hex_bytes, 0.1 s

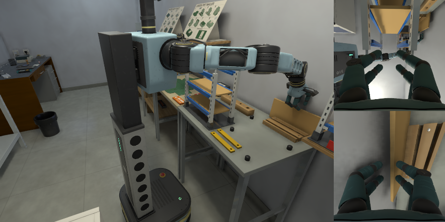R 669 420 821, 42 89 17, -83 45 -31, 27, tips 18 -22 131, 19 22 131, -19 22 131, -19 -22 131. L 166 223 1198, 33 35 -88, 94 0 35, 30, tips 18 23 131, 19 -24 131, -19 -23 131, -19 23 131. Base. Camera 1350, -2 47 88, 100 3 0

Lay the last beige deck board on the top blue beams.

7FA82484A800800800C0F800800800800800800800800800800800800800800800800800800BAB800800800800800800800800800800800800800800800
